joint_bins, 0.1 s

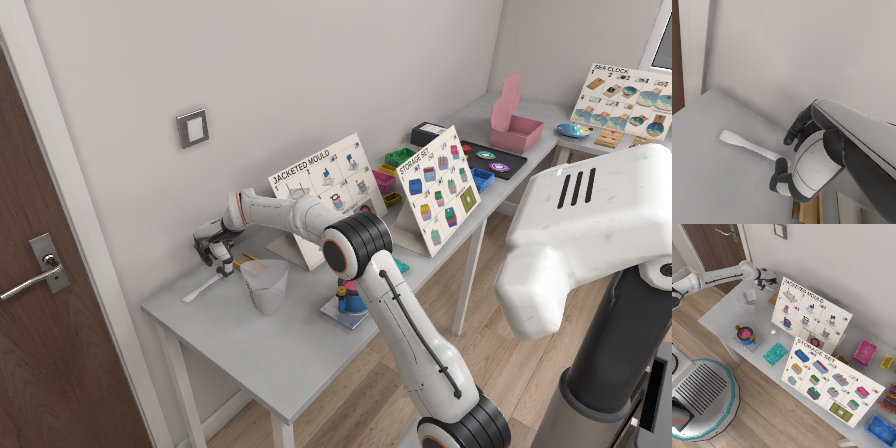R joints 13 43 68 1 36 -25, 852 -132 35, 2 0 -100, 100 -7 2, 14, tips 24 41 154, 25 92 156, 9 62 104, -14 57 90, -31 56 81. Torso joints 368. Base. Camera -30 474 879, 50 -66 -56, -80 -61 1

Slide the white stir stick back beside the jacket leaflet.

123 123 136 107 122 163 25 128 128 128 128 128 128 128 128 128 128 128 129 128 128 129 128 128 128 128
